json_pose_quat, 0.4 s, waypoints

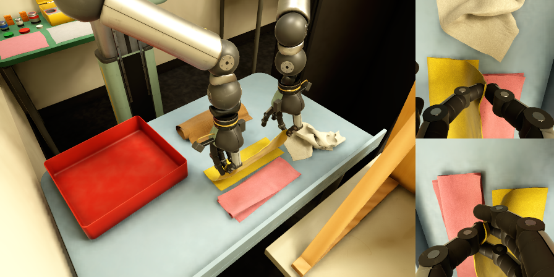R 609 -37 104, 12 -1 -99, -99 1 -12, 0, tips 0 -5 145, 23 -2 145, 0 10 150, -23 -3 144. L 611 196 110, 13 7 -99, 99 -1 13, 0, tips 0 8 146, 23 -77 145, 0 -6 148, -23 -78 145. Base. Camera 984 -375 714, -58 41 -70, 60 80 -2
{"right": {"position": [0.609, -0.037, 0.104], "rotation": [0.041, -0.703, 0.708, -0.046], "gripper": 0.000, "thumb": [0.000, -0.005, 0.145], "index": [0.023, -0.002, 0.145], "middle": [0.000, 0.010, 0.150], "ring": [-0.023, -0.003, 0.144]}, "left": {"position": [0.611, 0.196, 0.110], "rotation": [0.019, 0.706, 0.704, 0.070], "gripper": 0.000, "thumb": [0.000, 0.008, 0.146], "index": [0.023, -0.077, 0.145], "middle": [0.000, -0.006, 0.148], "ring": [-0.023, -0.078, 0.145]}, "base": [0.000, 0.000, 0.000]}

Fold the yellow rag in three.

{"right": {"position": [0.616, -0.037, 0.077], "rotation": [0.108, -0.696, 0.702, -0.108], "thumb": [0.000, 0.006, 0.140], "index": [0.023, -0.003, 0.144], "middle": [0.000, -0.004, 0.144], "ring": [-0.023, -0.004, 0.144]}, "left": {"position": [0.619, 0.196, 0.081], "rotation": [0.084, 0.700, 0.697, 0.132], "thumb": [0.000, -0.004, 0.140], "middle": [0.000, 0.012, 0.138]}}
